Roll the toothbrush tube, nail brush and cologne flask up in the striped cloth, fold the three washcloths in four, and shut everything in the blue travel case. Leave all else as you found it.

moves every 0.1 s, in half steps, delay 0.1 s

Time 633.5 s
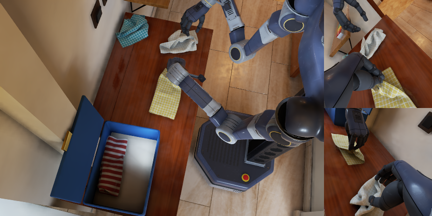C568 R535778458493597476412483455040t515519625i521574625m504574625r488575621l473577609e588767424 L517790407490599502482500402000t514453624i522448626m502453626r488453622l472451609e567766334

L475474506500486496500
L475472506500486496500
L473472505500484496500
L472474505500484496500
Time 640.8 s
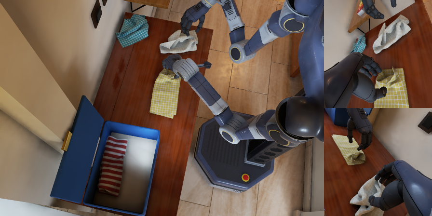C568 R535778458493597476412483455040t515519625i521574625m504574625r488575621l473577609e588767424 L513786408490599497523499403038t515479624i521427626m504426626r487426622l472424610e571767334

L484510467501524494500
L486512467500524496500
L486512467500526496500
L484510468501526494500
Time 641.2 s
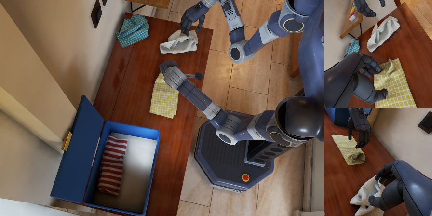C568 R535778458493597476412483455040t515519625i521574625m504574625r488575621l473577609e588767424 L509789401494600499504499400046t515483624i522423626m504422626r487422622l472420609e567766333

L484510468501524494500
L484510467500524496500
L485510469500522496500
L491504481499514497500
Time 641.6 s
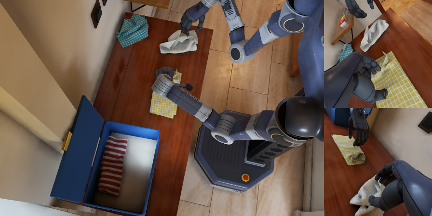C568 R535778458493597476412483455040t515519625i521574625m504574625r488575621l473577609e588767424 L506791394498600500484500401046t515483624i522423626m504422626r487422622l472420609e561764332

hold
L503498499500500500500
hold
hold
L501500498
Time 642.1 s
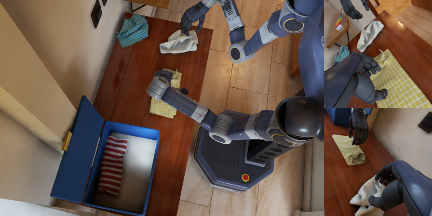C568 R535778458493597476412483455040t515519625i521574625m504574625r488575621l473577609e588767424 L505792392500600500478500403046t515483624i522423626m504422626r487422622l472420609e559763332

L501506498
L503514499
L503520497
L503522497
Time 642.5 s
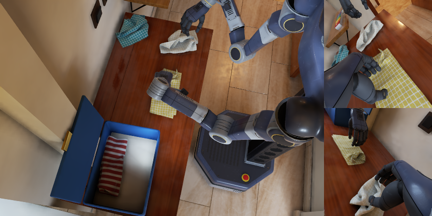C568 R535778458493597476412483455040t515519625i521574625m504574625r488575621l473577609e588767424 L505794392500600500478500402046t515483624i522423626m504422626r487422622l472420609e560763332

L503522497
L503522499
L503522499
L503522497
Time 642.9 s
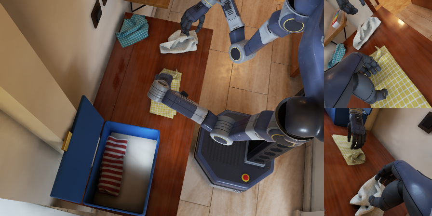C568 R535778458493597476412483455040t515519625i521574625m504574625r488575621l473577609e588767424 L505800392500600500478500402046t515483624i522423626m504422626r487422622l472420609e561764331

L503516497
hold
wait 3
L501500498
L501504498
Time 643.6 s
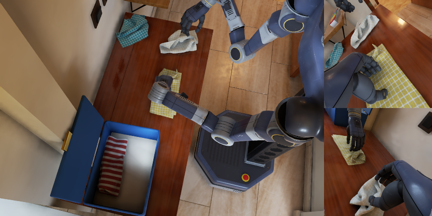C568 R535778458493597476412483455040t515519625i521574625m504574625r488575621l473577609e588767424 L505802391500600500478500402046t515483624i522423626m504422626r487422622l472420609e562764331

L501506498
hold
L503502499
Li499500500
L501504498
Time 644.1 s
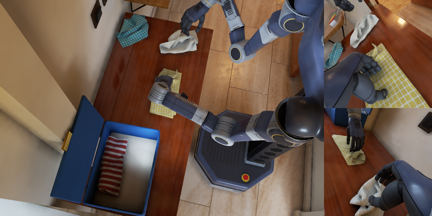C568 R535778458493597476412483455040t515519625i521574625m504574625r488575621l473577609e588767424 L505803392500600500478500402046t515483624i521423625m504423625r487422622l472420609e562764331

hold
hold
Lm499500500
hold
Li500499500
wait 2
Lt500495500i500505500m500505500r500506500l500504500
hold
Lt500495500r500506500l500504500
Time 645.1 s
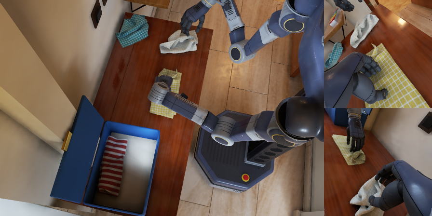C568 R535778458493597476412483455040t515519625i521574625m504574625r488575621l473577609e588767424 L505803392500600500478500402043t515482624i521425625m503425625r487425622l472422609e562764331

L503506497t500496500i500505500m501505500r500506500l500504500
Lt500496500i500505500r500506500l500504500
L503504497t500496500i500505500m500505500r500506500l500504500
Lt500495500i500505500m500505500r500506500l500505500
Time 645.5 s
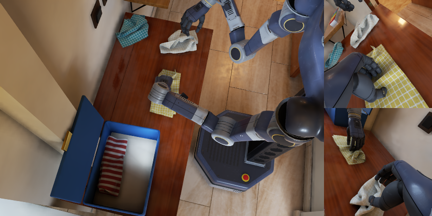C568 R535778458493597476412483455040t515519625i521574625m504574625r488575621l473577609e588767424 L505803392500600500478500402034t515479624i521430625m504430625r487433622l472427609e562764331

Lt500495500i500505500m500505500r500506500l500505500
Lt500495500i500505500m500505500r500506500l500506500
Lt500494500i500505500m500505500r500506499l500506500
Lt500494500i500505500m500505500r500506499l500506500
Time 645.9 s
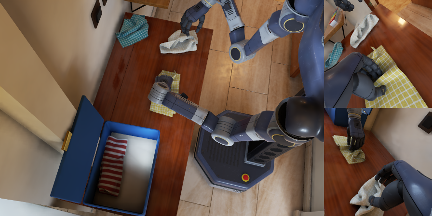C568 R535778458493597476412483455040t515519625i521574625m504574625r488575621l473577609e588767424 L505803392500600500478500402024t515475625i521435625m504436625r487440622l472434610e562764331

Lt500494500i500506500m500505500r500506500l500506500
Lt500494500i500506500m500505500r500505500l500506500
Lt501493500i500506500m500505500r500505500l501506500
Lt501493499i500507499m500505500r500505500l501506500
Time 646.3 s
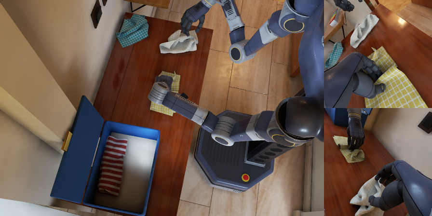C568 R535778458493597476412483455040t515519625i521574625m504574625r488575621l473577609e588767424 L505803392500600500478500402013t514469625i521441626m504442625r487447622l472441610e562764331

L502504496t501492499i500507499m500505500r500505500l500506500
Lt500492499i500507499m500505500r500504500l500506500
Lm500505500l500505499
Lt500493500i500506499m500505500
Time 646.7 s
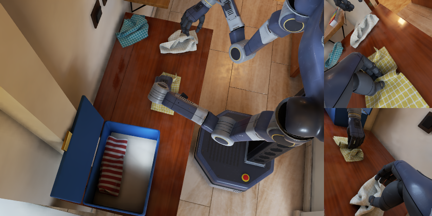C568 R535778458493597476412483455040t515519625i521574625m504574625r488575621l473577609e588767424 L505803391500600500478500402001t515464625i521447626m504448626r487452622l472449610e562764331

Lt500498499m500505499
Lt501488496i500506498m500504498
Lt502476491i499512495m501508496
Lt504465484i498517492m501510494
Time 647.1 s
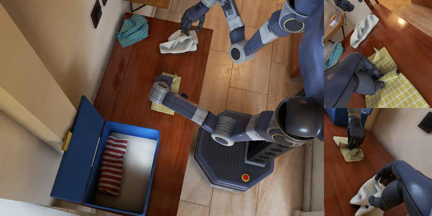C568 R535778458493597476412483455040t515519625i521574625m504574625r488575621l473577609e588767424 L505803392500600500478500402000t515464625i521449626m504450626r487453622l473451609e562764331

Lt504464483i497518491
Li497518492
L503502499
Lm502510495
L503504499
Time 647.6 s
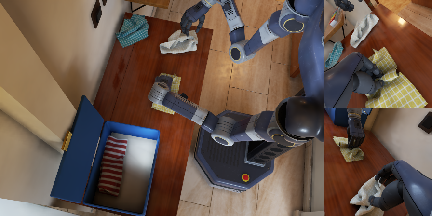C568 R535778458493597476412483455040t515519625i521574625m504574625r488575621l473577609e588767424 L505803392500600500478500402000t515461625i523449626m503451625r487453622l473451609e562764331

hold
L503504497
hold
hold
hold
hold
hold
L503506497
hold
L503504497
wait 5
L503506497
hold
hold
hold
L503504497
hold
hold
L503496497
L503488497
L501482498
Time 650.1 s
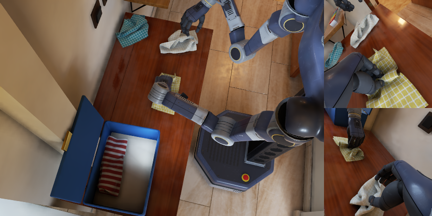C568 R535778458493597476412483455040t515519625i521574625m504574625r488575621l473577609e588767424 L505803391500600500478500402000t515461625i523449626m504451626r487453622l473451609e562764331

L501478498
L503478499
L500476500501500498500
L500472500
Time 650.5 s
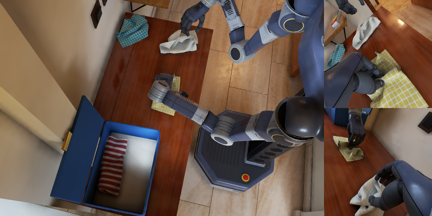C568 R535778458493597476412483455040t515519625i521574625m504574625r488575621l473577609e588767424 L505799391500600500478500402000t515461625i523449626m504451626r487453622l473451609e561764331

L501466498
L503464499
L503464499
L501464498
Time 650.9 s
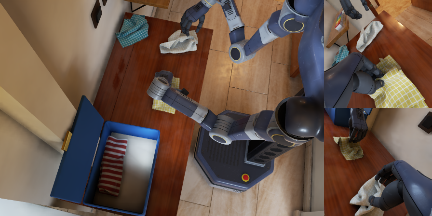C568 R535778458493597476412483455040t515519625i521574625m504574625r488575621l473577609e588767424 L505792392501600500478500402000t515461625i523449626m504451626r487453622l473451609e559763332

L501462498
L501464498
L501464498
L503464499
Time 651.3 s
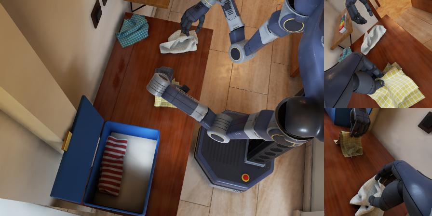C568 R535778458493597476412483455040t515519625i521574625m504574625r488575621l473577609e588767424 L505784392501600500478500402000t515461625i523449626m504451626r487453622l473451609e557761333

L503464499
L501464498
L501466498
L501478498
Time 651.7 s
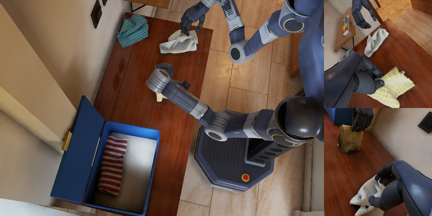C568 R535778458493597476412483455040t515519625i521574625m504574625r488575621l473577609e588767424 L505776392501600500478500402000t515461625i523449626m504451626r487453622l473451609e555759334

hold
hold
hold
hold
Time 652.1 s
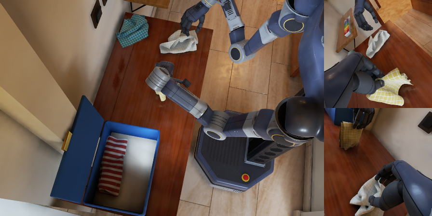C568 R535778458493597476412483455040t515519625i521574625m504574625r488575621l473577609e588767424 L505773392501600500478500402000t515461625i523449626m504451626r487453622l473451609e554759335

hold
hold
hold
hold
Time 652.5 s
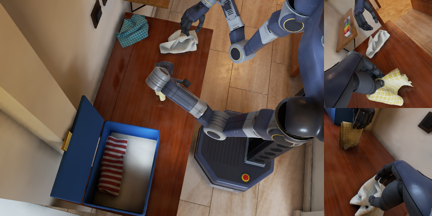C568 R535778458493597476412483455040t515519625i521574625m504574625r488575621l473577609e588767424 L505774392501600500478500402000t515461625i523449626m504451626r487453622l473451609e554759335

hold
hold
hold
hold
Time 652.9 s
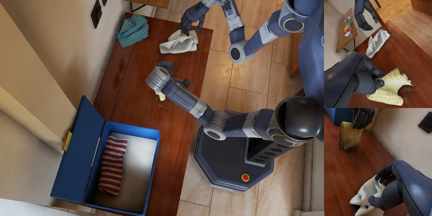C568 R535778458493597476412483455040t515519625i521574625m504574625r488575621l473577609e588767424 L505774392501600500478500402000t515461625i523449626m504451626r487453622l473451609e554759335

hold
hold
hold
hold
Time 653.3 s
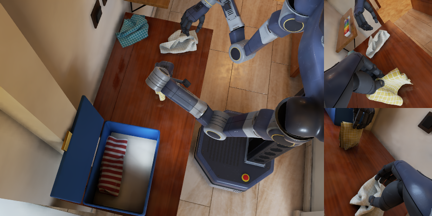C568 R535778458493597476412483455040t515519625i521574625m504574625r488575621l473577609e588767424 L505774392501600500478500402000t515461625i523449626m504451626r487453622l473451609e554759335

hold
hold
hold
hold
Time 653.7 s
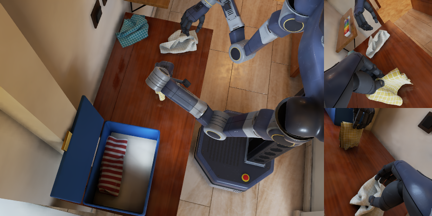C568 R535778458493597476412483455040t515519625i521574625m504574625r488575621l473577609e588767424 L505774392501600500478500402000t515461625i523449626m504451626r487453622l473451609e554759335

hold
hold
L497476483497500501500
L491452467497500503500
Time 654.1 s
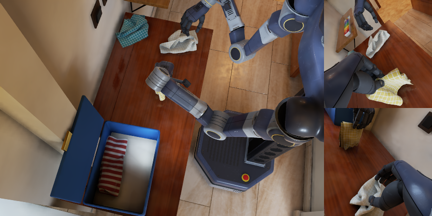C568 R535778458493597476412483455040t515519625i521574625m504574625r488575621l473577609e588767424 L505774392501600500478500402000t515461625i523449626m504451626r487453622l473451609e554759335

L489444462497498503500
L489446462497498503500
L488446464495500502500
L488446464495500502500
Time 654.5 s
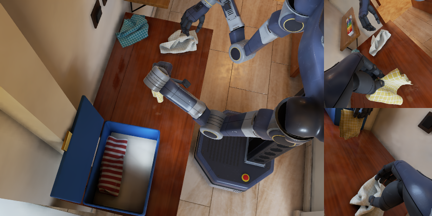C568 R535778458493597476412483455040t515519625i521574625m504574625r488575621l473577609e588767424 L502763384498600497479497402000t515461625i523449626m504451626r487453622l473451609e549755335

L488446464e455472464
L489448462496498500500e447468434
L483462451495498502500e453470428
L479474440494498504500e463472431
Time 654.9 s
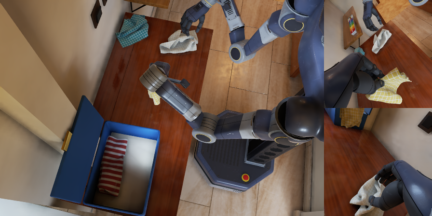C568 R535778458493597476412483455040t515519625i521574625m504574625r488575621l473577609e588767424 L499751376497600494480493402000t515461625i523449626m504451626r487453622l473451609e539749327

L476478436494498504500e471472434
L475478438495500502500e475468438
L475478438495500502500e479468440
L476478436494498504500e482468443
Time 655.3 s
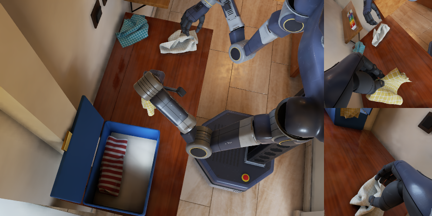C568 R535778458493597476412483455040t515519625i521574625m504574625r488575621l473577609e588767424 L493745363495599489481488403000t515461625i523449626m504451626r487453622l473451609e533743312

L476478436494498504500e485466447
L477478439494498504500e488466449
L479486440e495472449
L483494440497500501500e501474445
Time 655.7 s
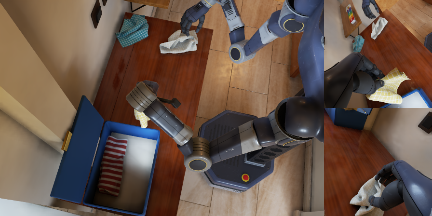C568 R535778458493597476412483455040t515519625i521574625m504574625r488575621l473577609e588767424 L487741349492598484482483403000t515461625i523449626m504451626r487453622l473451609e529736300

L485498441497500501500e504472443
L483500440e507470442
L483500440498498499500e509466442
L485498441e510462445
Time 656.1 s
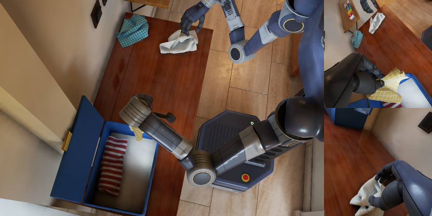C568 R535778458493597476412483455040t515519625i521574625m504574625r488575621l473577609e588767424 L483740335492598483483481403000t515461625i523449626m504451626r487453622l473451609e530730287

L485498441497500501500e512462449
L485498441e513462453
L485498441499498502500e514460456
L485500441e514460460
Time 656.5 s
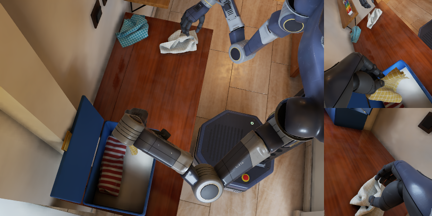C568 R535778458493597476412483455040t515519625i521574625m504574625r488575621l473577609e588767424 L479740322492598481483480404000t515461625i523449626m504451626r487453622l473451609e533722275

L485510441498500499500e512476475
L488520440498500499500e509492484
L490524440
L489526442
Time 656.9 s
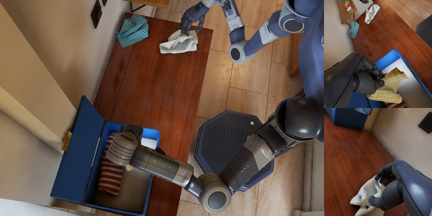C568 R535778458493597476412483455040t515519625i521574625m504574625r488575621l473577609e588767424 L475743308492598480484479403000t515461625i523449626m504451626r487453622l473451609e536716268

L490526440
L490526440498500499500
L489524442
L490524445
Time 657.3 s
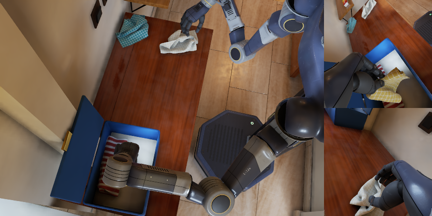C568 R535778457493597476412483455040t515519625i521574625m504574625r488575621l473577609e588767424 L472749295493598480484479403000t515461625i523449626m504451626r487453622l473451609e538717266

L494530460499500497500
L499536478
L500536485e502506501
L500536485498500499500e502504501
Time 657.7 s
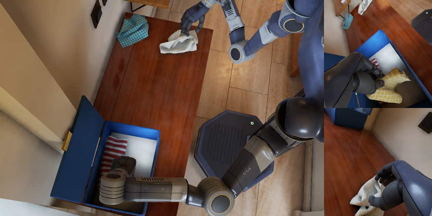C568 R535778457493597476412483455040t515519625i521574625m504574625r488575621l473577609e588767424 L470756285495598480484479404000t515461625i523449626m504451626r487453622l473451609e538718266

L503536484499500497500
L502538486
L500538485
L500534485499500497500
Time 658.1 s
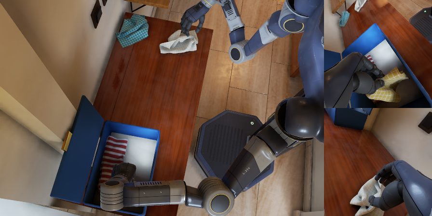C568 R535778457493597476412483455040t515519625i521574625m504574625r488575621l473577609e588767424 L470765282496598480483479404000t515461625i523449626m504451626r487453622l473451609e539719267

L501518492
L503504499
hold
hold
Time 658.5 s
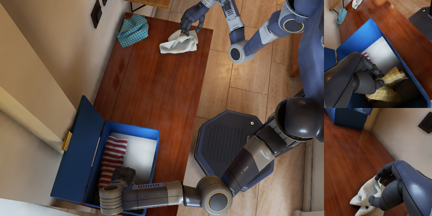C568 R535778457493597476412483455040t515519625i521574625m504574625r488575621l473577609e588767424 L470770279497598479483479404000t515461625i523449626m504451626r487453622l473451609e538720268

hold
hold
L503498503
L504496506
